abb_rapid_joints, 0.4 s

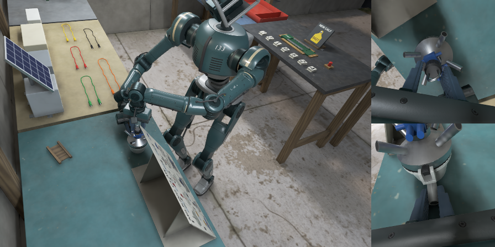R joints 30 31 -43 84 -94 48 -57, 523 -67 17, 30 79 -53, 94 -35 0, 18. L joints 77 4 -74 60 -109 96 83, 548 0 131, 1 0 -100, 49 -87 0, 38. Torso joints 401. Base. Camera 1056 637 983, -57 -43 -70, -68 72 12
T_ROB_R: MoveAbsJ [30.0,31.0,-42.7,83.9,-93.5,47.6,-56.6], vmax, fine, tool0;
T_ROB_R: g_MoveTo 17.5;
T_ROB_L: MoveAbsJ [77.3,3.5,-74.4,60.0,-108.9,96.1,82.8], vmax, fine, tool0;
T_ROB_L: g_MoveTo 37.7;
Set_torso [401.1];
Set_base [0.0,0.0,0.0];

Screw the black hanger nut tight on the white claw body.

T_ROB_R: MoveAbsJ [30.0,31.0,-42.6,83.9,-93.5,47.6,-56.6], vmax, fine, tool0;
T_ROB_R: g_MoveTo 8.0;
T_ROB_L: MoveAbsJ [77.3,3.5,-74.4,60.0,-108.9,96.1,82.9], vmax, fine, tool0;
T_ROB_L: g_MoveTo 24.7;
Set_base [0.2,0.1,0.0];
